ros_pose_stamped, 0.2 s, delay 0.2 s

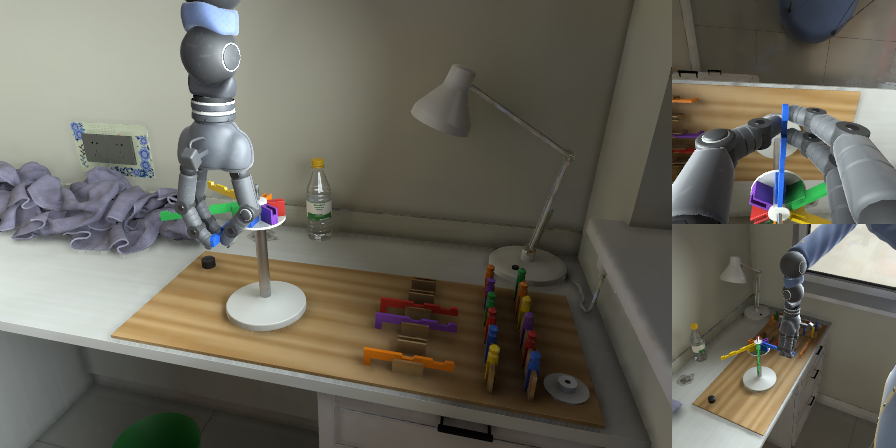R 541 -267 242, -1 7 -100, 2 100 7, 0, tips 0 -12 175, 15 11 177, -15 11 177. Base. Camera -56 -615 558, 88 24 -41, 25 -97 -1
pose: {position: {x: 0.5413, y: -0.2668, z: 0.2421}, orientation: {x: -0.009, y: -0.999, z: -0.033, w: 0.006}}
gripper: {position: 0.0002}
thumb: {thumb_x: 0.0000, thumb_y: -0.0118, thumb_z: 0.1754}
index: {index_x: 0.0152, index_y: 0.0109, index_z: 0.1775}
middle: {middle_x: -0.0152, middle_y: 0.0110, middle_z: 0.1775}
base: {forward: 0.0000, left: 0.0000, turn_left: 0.000}

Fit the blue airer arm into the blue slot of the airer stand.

pose: {position: {x: 0.5415, y: -0.2671, z: 0.2387}, orientation: {x: -0.008, y: -0.999, z: -0.033, w: 0.006}}
gripper: {position: 0.0000}
thumb: {thumb_x: 0.0000, thumb_y: -0.0068, thumb_z: 0.1734}
index: {index_x: 0.0152, index_y: 0.0068, index_z: 0.1754}
middle: {middle_x: -0.0152, middle_y: 0.0070, middle_z: 0.1755}
